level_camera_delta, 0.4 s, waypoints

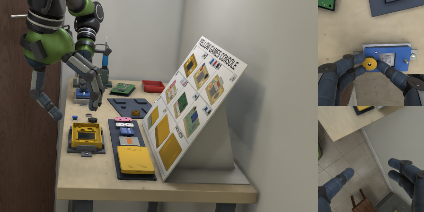R -126 254 890, 45 89 1, 87 -44 -22, 59, tips 0 -38 145, 12 38 147, -12 38 147. L -211 398 1666, 1 100 1, 2 1 -100, 18, tips 0 19 144, 12 -18 146, -12 -15 146. Base. Camera 443, 2 26 97, 100 -9 0

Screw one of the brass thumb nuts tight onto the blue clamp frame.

R501500500500500500501t500500500i500501500m500501500 L502499500500500500501t500500501i500499500m500500499 B500500500
